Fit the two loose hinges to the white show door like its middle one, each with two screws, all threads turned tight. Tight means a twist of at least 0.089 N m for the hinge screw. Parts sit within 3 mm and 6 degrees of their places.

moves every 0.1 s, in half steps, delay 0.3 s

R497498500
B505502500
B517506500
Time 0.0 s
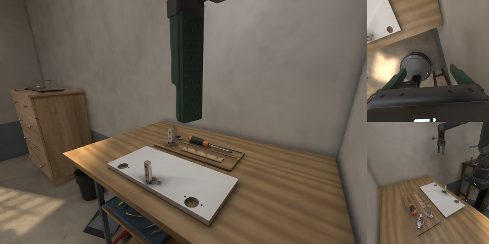C516 R516510271500600500564500423110e430417267

B533511499
B544515499
B546516499
R500500503 B539514500
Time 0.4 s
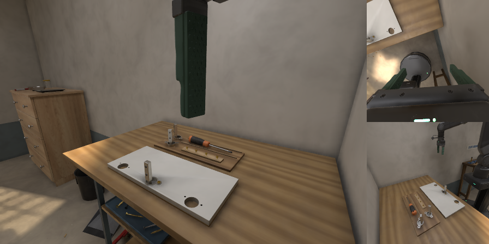C516 R517509273500600500564500423110e431417270

B526509500
B511503500
hold
hold
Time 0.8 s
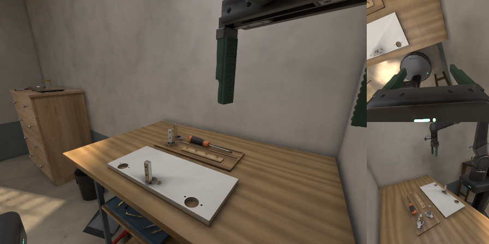C516 R528510291500600500564500423110e441417286

hold
hold
hold
hold
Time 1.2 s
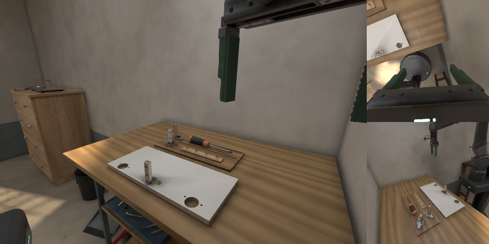C516 R529510292500600500564500423110e443417288

R495500507
R480504538500498500500
R462506572500494500500
R449508600500492500500
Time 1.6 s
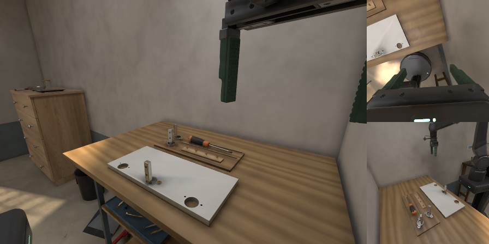C516 R529510293500600500564500423110e443417289

R442512613500492500500
R440512618500492500500
R440512618502492499500
R440512618502492499500
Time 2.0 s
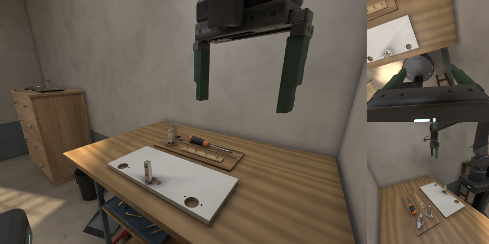C516 R522511307500600500567500425110e439416291

R442512619501490502500
R442514619501490502500
R442514619501492502500
R442512619503492500500
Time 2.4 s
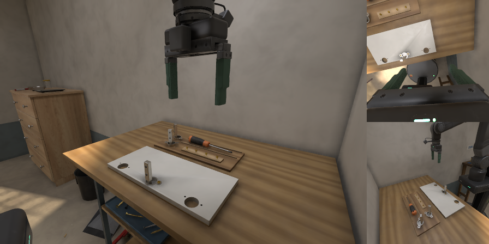C516 R508515335501600499571499430110e434416296

R442512619503492500500
R442512619503492500500
R443512615500492500500
R454510593500492500500
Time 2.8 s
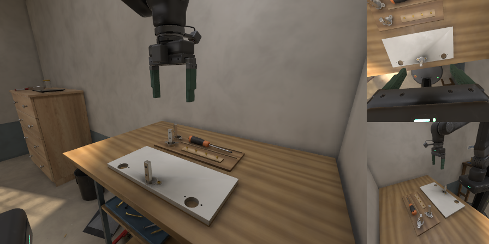C516 R496518361500600499576499435110e434417304

R468508567
R482502540503496500500
R490500519
R495500507
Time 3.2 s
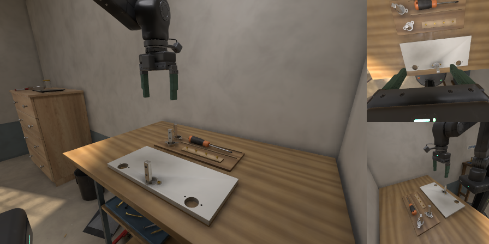C516 R485520383501600499579499439110e434420316

hold
R500498497
hold
hold
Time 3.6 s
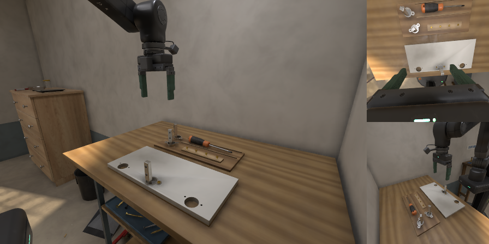C516 R483521388501600500580499440110e434422320

hold
R499498496
hold
R499498496
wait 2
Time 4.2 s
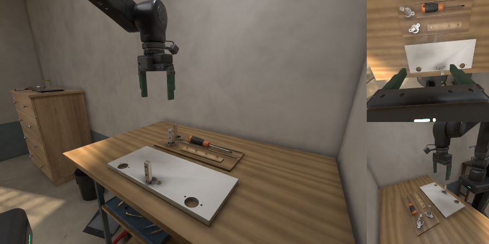C516 R483521387501600500580500440110e434421320

R505526524500490500460
R512556553500478500460
R517580575500470500460
R520586581501466502500
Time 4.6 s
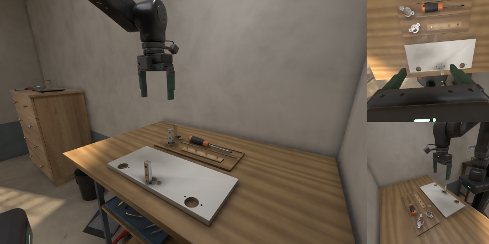C516 R483521388501600500581500441110e434421319

R519588584501466502500
R520584581500466500460
R515568566502472499466
R511548546503480500500
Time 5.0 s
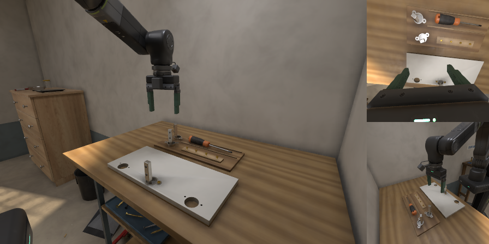C516 R487538404500600499592500461085e440431336

R507526526503488500500
R503514513502494499500
hold
hold
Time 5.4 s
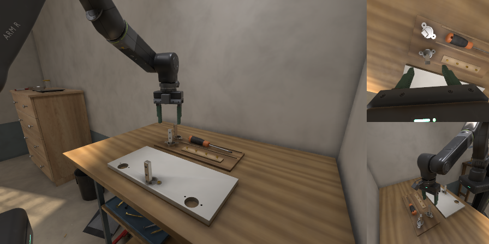C516 R490552417499600499598501479060e446443351

R500498497
hold
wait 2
R499520496
R497542497
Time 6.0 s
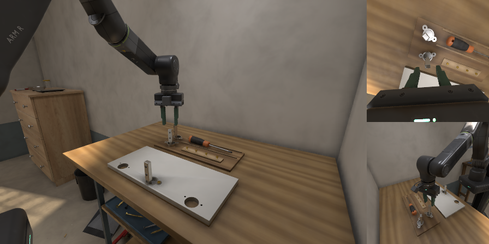C516 R490553418500600500598500480040e446445353

R499546498
R499534498
R500520497
R500510497
